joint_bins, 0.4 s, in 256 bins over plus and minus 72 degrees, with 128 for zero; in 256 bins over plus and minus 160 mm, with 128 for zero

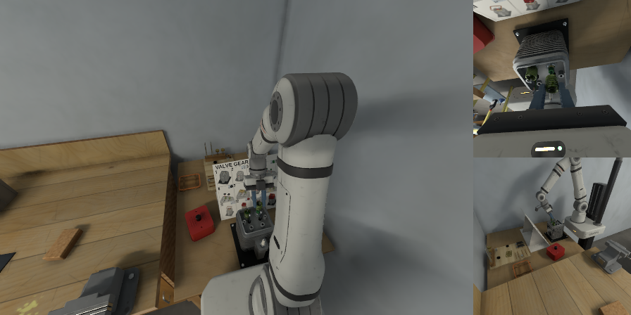R joints 7 15 126 -1 66 -3, 355 -38 224, -47 3 -88, -5 -100 -1, 26. Torso joints 523. Base. Camera 7 132 785, 75 -16 -64, -21 -98 0

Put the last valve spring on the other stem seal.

128 134 130 128 120 128 1 128 128 128 128
